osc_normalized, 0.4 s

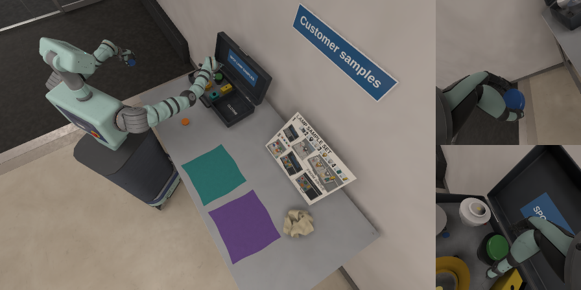R 711 -285 112, 1 -1 -100, 100 -8 1, 81, tips 13 -11 103, 18 89 104, 3 89 106. L 480 252 172, 0 0 -100, -100 -1 0, 44, tips 13 -11 104, 18 -67 105, 3 -69 105. Base. Camera -217 -814 1207, 37 22 -90, 48 -88 -2

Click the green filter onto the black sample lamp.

[-0.013, 0.005, 0.042, 0.011, 0.007, -0.010, -1.00, 0.000, 0.000, 0.000, 0.000, 0.000, 0.000, 0.000, 0.000, 0.000, 0.000, 0.000, 0.000, 0.000, 0.000, 0.000, 0.27, 0.000, 0.000, 0.000, 0.000, 0.000, 0.000, 0.000, 0.000, 0.000, 0.000, 0.000, 0.000]
